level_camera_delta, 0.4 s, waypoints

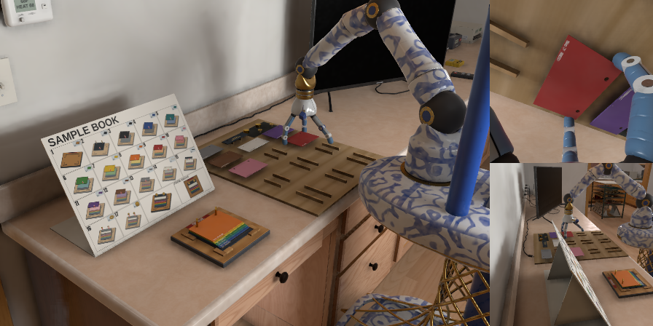R 205 705 1604, 1 100 0, -78 0 63, 142, tips 0 -112 126, 60 31 149, -63 32 149. Base. Camera 1492, 0 45 89, 100 -1 0

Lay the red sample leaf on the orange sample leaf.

R500466500500500499494t500500500i484496502m516499502 B500500500
